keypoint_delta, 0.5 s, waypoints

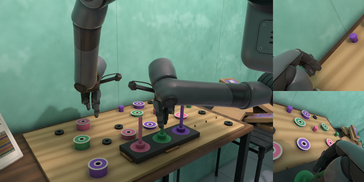R 85 350 746, 1 100 0, 27 0 96, 12, tips 16 31 123, 25 58 124, 6 61 124, -13 42 59. L -172 365 889, -1 100 0, 41 1 -91, 67, tips 17 -5 124, 27 -88 125, 6 -88 125, -13 -40 66. Camera 447, 0 31 95, 100 0 0

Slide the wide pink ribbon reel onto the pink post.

R501500499521499498476499504t500499501i501505501m500502500r500499507 L500500500502500496499500504t500500500i500499500m500500500r500499499
